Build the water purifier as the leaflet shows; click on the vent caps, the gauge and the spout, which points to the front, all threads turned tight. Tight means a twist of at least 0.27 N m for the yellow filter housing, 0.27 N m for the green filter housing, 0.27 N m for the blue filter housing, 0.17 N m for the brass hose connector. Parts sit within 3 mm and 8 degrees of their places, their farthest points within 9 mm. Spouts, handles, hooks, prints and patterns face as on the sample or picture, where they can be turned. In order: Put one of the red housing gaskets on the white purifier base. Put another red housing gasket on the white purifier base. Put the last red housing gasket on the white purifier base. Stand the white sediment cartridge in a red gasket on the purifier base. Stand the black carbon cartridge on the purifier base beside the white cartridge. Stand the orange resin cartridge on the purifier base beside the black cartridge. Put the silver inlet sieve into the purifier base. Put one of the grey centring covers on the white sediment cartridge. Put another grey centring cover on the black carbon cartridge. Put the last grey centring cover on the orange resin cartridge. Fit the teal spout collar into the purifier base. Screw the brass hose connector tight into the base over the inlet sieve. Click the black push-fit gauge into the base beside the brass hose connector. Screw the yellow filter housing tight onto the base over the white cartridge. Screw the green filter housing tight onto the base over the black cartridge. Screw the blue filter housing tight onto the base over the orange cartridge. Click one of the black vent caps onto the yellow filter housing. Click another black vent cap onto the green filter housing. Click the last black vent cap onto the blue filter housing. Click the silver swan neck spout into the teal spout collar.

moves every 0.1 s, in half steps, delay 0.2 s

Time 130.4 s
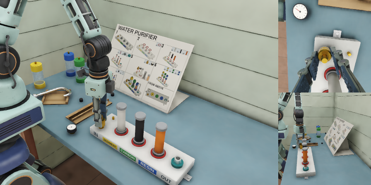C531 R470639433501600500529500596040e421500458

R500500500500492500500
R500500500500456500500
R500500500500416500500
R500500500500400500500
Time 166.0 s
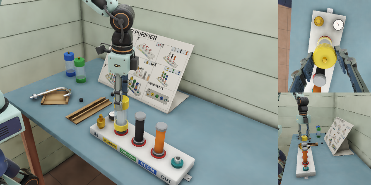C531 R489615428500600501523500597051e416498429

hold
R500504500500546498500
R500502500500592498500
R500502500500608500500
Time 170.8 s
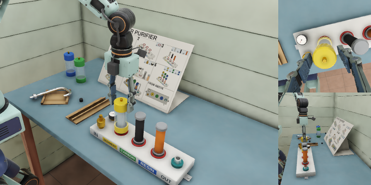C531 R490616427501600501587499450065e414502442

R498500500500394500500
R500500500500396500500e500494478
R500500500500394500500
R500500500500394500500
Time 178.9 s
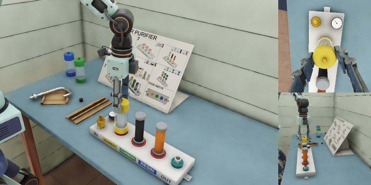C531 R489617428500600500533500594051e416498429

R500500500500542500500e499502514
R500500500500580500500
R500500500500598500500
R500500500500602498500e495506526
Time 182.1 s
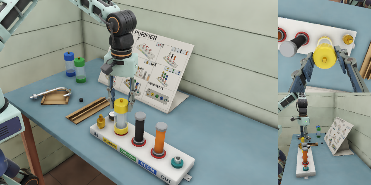C531 R490617427501600500402501522054e417526473

R500500500500476502500
R500500500500436500500e498480484
R500500500500408500500
R498500500498400500500
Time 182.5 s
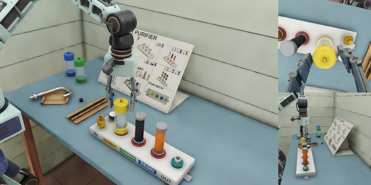C531 R489617427501600500401501515065e417525472

R500500500500400500500
R500500500500400500500e496466463
R500498500500400500500
R500500500500398500500
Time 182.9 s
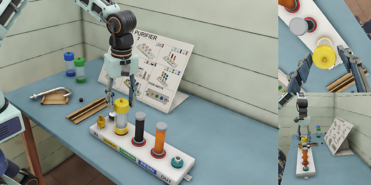C531 R489617427501600500416501445065e416517465

R500500498500400500500e498470460
R500500500500398500500
R500500502500398500500
R500498500500400500500e500478462
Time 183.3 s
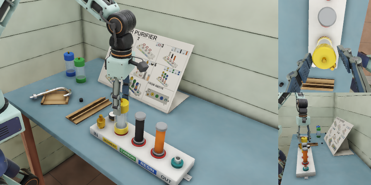C531 R489617427501600500477500403065e415510457

R500498500500400500500
R500500502500400500500
R500500500500398500500
R500500500500400500500e501486470
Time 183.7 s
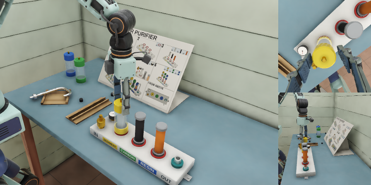C531 R489617427501600500551500414065e415505448

R500500500500400500500
R500500500500400500500
R500500500500400500500
R500500500500398500500e500494476
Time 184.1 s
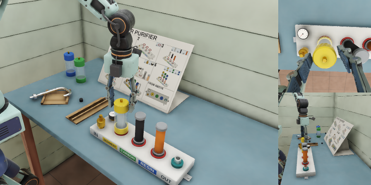C531 R489617427501600500599499483065e415501438

R500500500500400500500
R500500500500402500500
R500498500500400500500
R500498500500398500500
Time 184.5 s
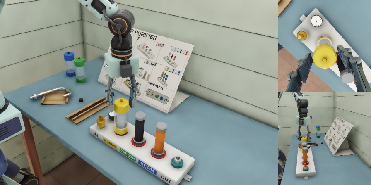C531 R489617427501600500587499549065e415500434

R500500500500424500500
R500502500502462500500
hold
hold
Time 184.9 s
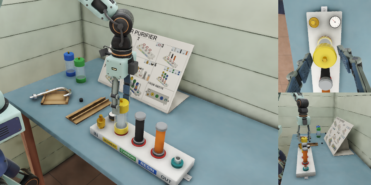C531 R490617427501600500533500594065e416499428

hold
R500500500500500500476
hold
hold
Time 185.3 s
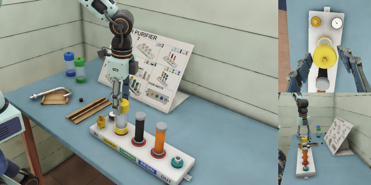C531 R489617427501600501532499595063e416499428

hold
hold
hold
R500500500500524500500e497500514
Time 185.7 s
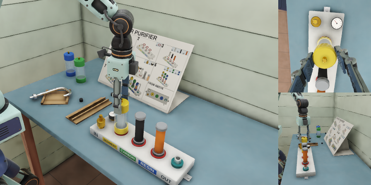C531 R490617427501600501532499595051e416499428

R500500500500564500500
R500500500500590500500
R500500500500600500500
R500500500500602500500
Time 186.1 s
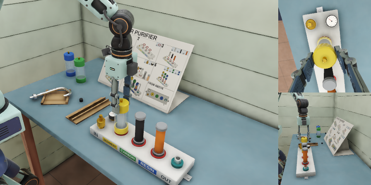C531 R490617427501600501567499574051e416499432

R500500500500604500500e497508530
R500500500500602500500
R500500500500602500500
R500500500500600500500
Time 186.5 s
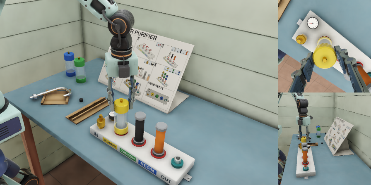C531 R490617427501600501599499516051e415500436

R500500500500600500500e498514536
R500500500500602502500
R500500500500602502500
R500500498500600500500
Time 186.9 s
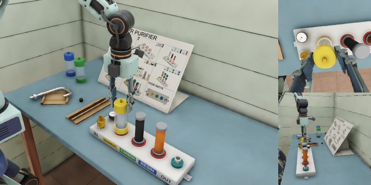C531 R490617428502600501582499443051e415502442

R500500498500600500500e502522542
R500500498500600500500
R500500498500602500500
R500500498500602500500e502530542
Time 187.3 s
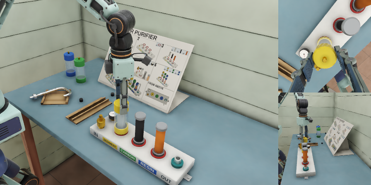C531 R490617428502600500520500402051e414506450

R500500498502600500500
R500500498500600500500e504534543
R500500498500600500500
R500500498500602500500e504538541
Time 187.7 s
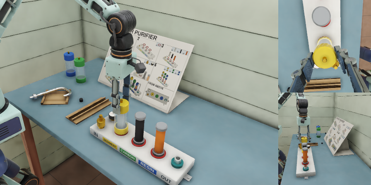C531 R490617428501600500438500421051e415514462

R500500498500602500500
R500500498498602500500
R500500498498602500500e504542539
R500500498498578500500
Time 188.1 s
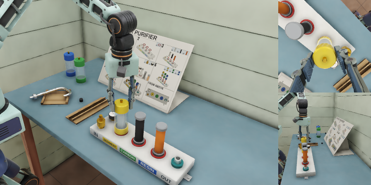C531 R489618428501600500401501486051e416522470

R500500498498538500500
hold
hold
R500500498500500500513
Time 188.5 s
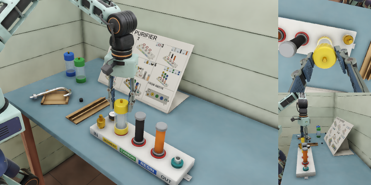C531 R489618428501600500402501522051e417526473

hold
hold
hold
R498500502500492500500
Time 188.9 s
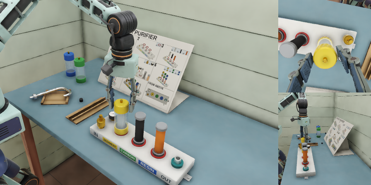C531 R490618427501600500402501522064e417526473

R498500500500454500500
R500500500500416500500e494470477
R500500500500400500500
R500500502500394500500
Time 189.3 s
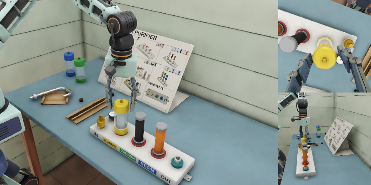C531 R489618427501600500400501499064e417524472

R500500500500396500500e494462463
R500498500500396500500
R500500500500394500500
R500500500500394500500e496468457
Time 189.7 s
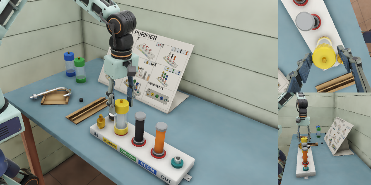C531 R489618427501600500431501428064e416516464

R500500500500396500500
R502498500500396500500
R500498500500396500500e500476462
R500500500500398500500
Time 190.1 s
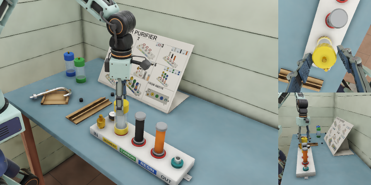C531 R489618427501600500504500400064e415509455

R500500502500396500500
R500500500500394500500
R500500500500394500500e500486466
R500500500500396500500
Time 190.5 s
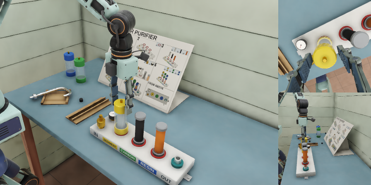C531 R490618427501600500574499433064e415504446

R500500500500394500500
R500498500500394500500e501490472
R500500500500396500500
R500500502500394500500
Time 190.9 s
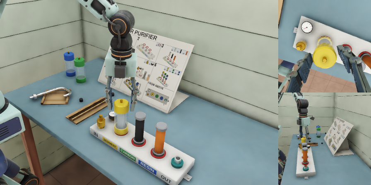C531 R489618427501600500600499506064e415501438

R500500500500396500500
R500500500500404500500
R500500500500438500500e501498490
R500500500500480500500
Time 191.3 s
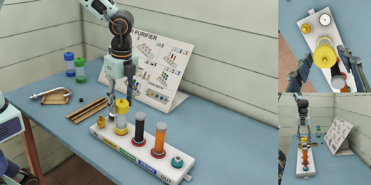C531 R489618428501600500559500581064e416499430

hold
hold
R500500500500500500476
hold
hold
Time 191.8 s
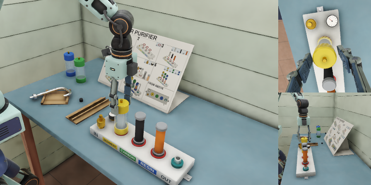C531 R490618428501600500552500586064e416499431

hold
R500500500
hold
R500500500502508500500
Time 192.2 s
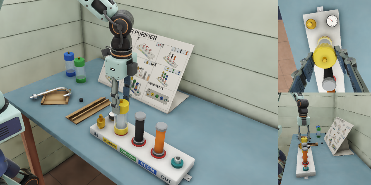C531 R489618428501600500551500586050e416499431

R500500500502544500500
R500500500502582500500
R500500500502600500500e497506526
R500500500502602500500
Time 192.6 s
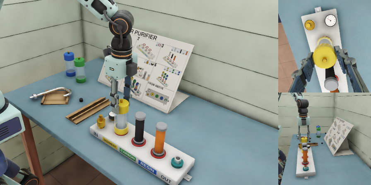C531 R489618428501600500569499572050e416499432

R500500500500600500500
R500500500500602500500
R500500500500602500500
R500500498500602500500e497512534
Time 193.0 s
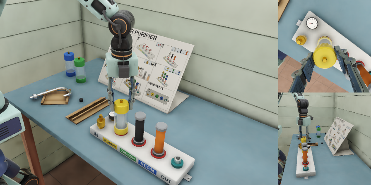C531 R490618428501600500599499513050e416501437

R500500498500602498500
R500500498500604500500
R500500498500604500500e498516540
R500500498500602498500
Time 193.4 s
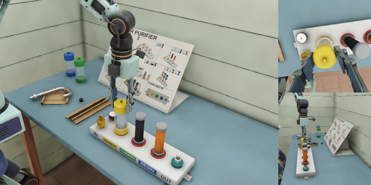C531 R490618428501600500574500433050e415504445

R500500498500602500500
R500500498500604500500e499526544
R500500498500604500500
R498500498500602500500
